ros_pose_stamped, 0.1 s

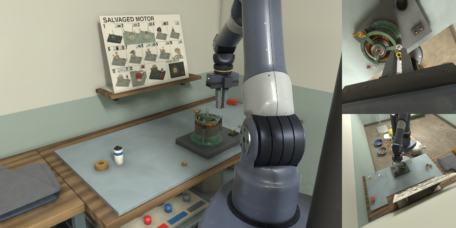R 308 -385 172, 0 0 -100, -65 -76 0, 12. Base. Camera -24 585 514, 46 -82 -35, -87 -49 0
pose: {position: {x: 0.3078, y: -0.3854, z: 0.1716}, orientation: {x: 0.937, y: -0.349, z: 0.000, w: 0.002}}
gripper: {position: 0.0124}
base: {forward: 0.0000, left: 0.0000, turn_left: 0.000}

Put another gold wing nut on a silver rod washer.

pose: {position: {x: 0.3082, y: -0.3849, z: 0.1690}, orientation: {x: 0.937, y: -0.349, z: 0.001, w: 0.002}}
gripper: {position: 0.0005}
base: {forward: -0.0001, left: -0.0001, turn_left: 0.000}
